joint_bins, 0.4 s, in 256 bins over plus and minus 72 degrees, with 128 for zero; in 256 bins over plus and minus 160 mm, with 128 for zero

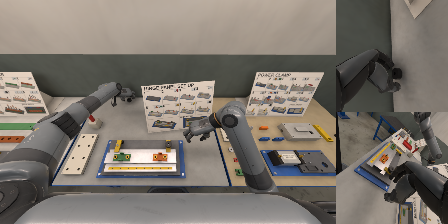R joints -5 24 -11 140 61 -103 -45, 357 -135 151, -1 -1 -100, 1 100 -1, 44, tips 17 17 123, 26 77 125, 6 77 125, -13 40 66. L joints 51 41 -54 49 90 -34 -69, 749 309 33, 37 21 -91, -50 87 0, 54, tips 17 -11 123, 27 -82 125, 6 -82 125, -13 -40 67. Torso joints 767. Base. Head 0 52. Camera 125 0 664, 61 0 -79, 0 -100 0

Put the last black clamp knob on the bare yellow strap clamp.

128 128 128 128 128 128 128 116 128 128 128 128 128 128 128 128 128 128 128 128 128 125 130 122 130 128 122 109 128 123 128 128 134 128 128 134 128 128 128 128 128 128 128 128 128 128
